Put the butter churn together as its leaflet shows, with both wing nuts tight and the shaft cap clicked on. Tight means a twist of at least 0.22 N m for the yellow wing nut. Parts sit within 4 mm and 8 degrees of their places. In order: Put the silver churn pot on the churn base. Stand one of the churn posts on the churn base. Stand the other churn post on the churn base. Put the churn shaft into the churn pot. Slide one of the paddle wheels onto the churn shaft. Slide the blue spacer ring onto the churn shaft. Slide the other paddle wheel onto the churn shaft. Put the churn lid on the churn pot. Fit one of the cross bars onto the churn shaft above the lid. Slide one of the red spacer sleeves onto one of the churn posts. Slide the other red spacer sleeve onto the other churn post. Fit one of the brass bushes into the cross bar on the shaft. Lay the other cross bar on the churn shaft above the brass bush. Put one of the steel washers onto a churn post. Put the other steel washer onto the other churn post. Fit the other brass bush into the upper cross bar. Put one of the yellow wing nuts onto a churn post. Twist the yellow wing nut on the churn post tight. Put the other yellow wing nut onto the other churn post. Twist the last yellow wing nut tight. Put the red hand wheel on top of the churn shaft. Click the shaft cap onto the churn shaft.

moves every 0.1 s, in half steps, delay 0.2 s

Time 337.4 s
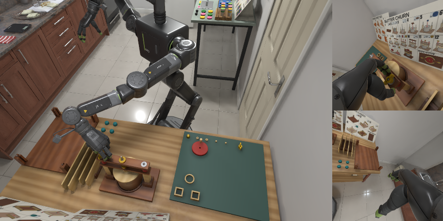C548 R382650543500600500426500433096t515488623i521606624m504606625r487607622l472604602e409617636 L419700370500600501413500549048t515485625i524422625m506421625r490460566l479461559e457648435

hold
hold
hold
hold
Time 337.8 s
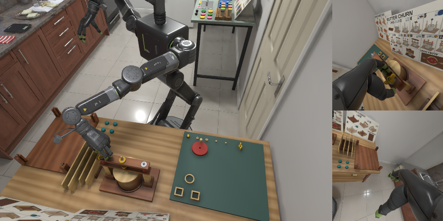C548 R382650543500600500426500433096t515488623i521606624m504606625r487607622l472604602e409617636 L420700370500600500413500549048t515485625i524422625m506421625r490460566l479461559e455647436

Lt500499500i500501500
L502498499t500494500i500505500m500504500
hold
Lt500495500i500505500m500504500
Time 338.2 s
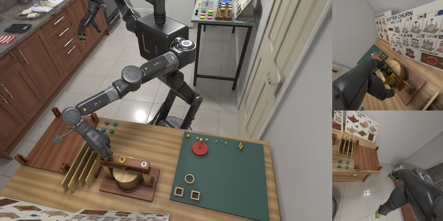C548 R382650543500600500426500433096t515488623i521606624m504606625r487607622l472604602e409617636 L420700370500600500413500549046t515483625i524423625m506422625r490460566l479461559e456647436

Lt500496500i500505500m500504501
Lt500496500i500505500m500504501
Lt500496500i500505500m500505500
Lt500495500i500506500m500506500
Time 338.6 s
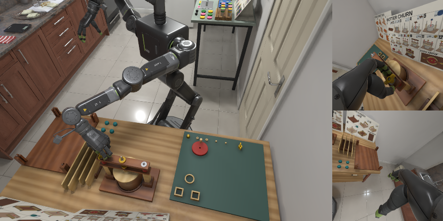C548 R382650543500600500426500433096t515488623i521606624m504606625r487607622l472604602e409617636 L420700370500600500413500549033t515477625i524430625m506427626r490460566l479461559e456648436

Lt500495500i500506500m500506500
Lt500495500i500506500m500505500
Lt500495500i499506500m500506500
Lt500495500i499506500m500506500
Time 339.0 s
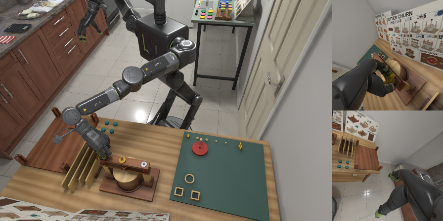C548 R382650543500600500426500433096t515488623i521606624m504606625r487607622l472604602e409617636 L420700370500600500413500549021t515472625i524437626m506434626r490460566l479461559e456648436

Lt500495500i500506500m500506500
Lt500500499i500501499m500506499
Lt500500499m500506499
Lm500505500
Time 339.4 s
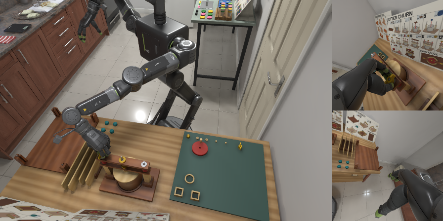C548 R382650543500600500426500433096t515488623i521606624m504606625r487607622l472604602e409617636 L420700370500600500413500549014t515470625i524440626m506442625r490460566l479461559e456648436

Lm500499500
Lt501486496i499507498m500504497r500499499l500500499
Lt503474491i498513496m499510494r500500497l500500498
Lt504468487i497517494m499514492l501500497
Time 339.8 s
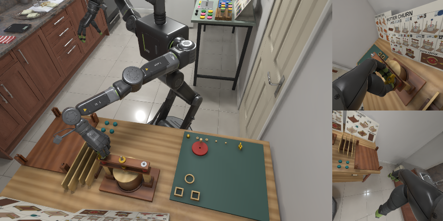C548 R382650543500600500426500433096t515488623i521606624m504606625r487607622l472604602e409617636 L420700370500600500413500549012t515469624i524440625m506444625r490460566l479461559e456648436

Lt503470487r500500497
Lt503475490m499508496r500500497l501499497
Lt502480493i497515495m499506498r500500497
Lr500500497l500500498
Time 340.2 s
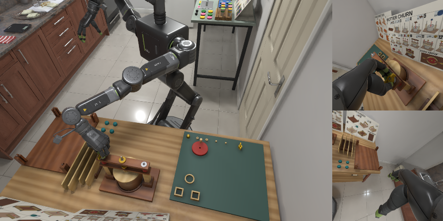C548 R382650543500600500426500433096t515488623i521606624m504606625r487607622l472604602e409617636 L420700370500600500413500549007t515466624i525440626m507448623r490460562l479461556e456648436

Lt502479492r500500497l500500498
Lm499505497l500500498
hold
Lr499499498l500499499
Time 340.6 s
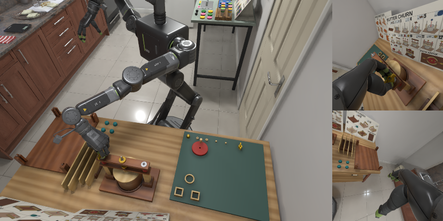C548 R382650543500600500426500433096t515488623i521606624m504606625r487607622l472604602e409617636 L420700370500600500413500549008t515467624i525440626m506448624r490460558l479460552e456648436

hold
hold
Lt503479492r500498499l500499499
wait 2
Lt502485495i497510496m500504498
Lt501496499i499503499m500501500
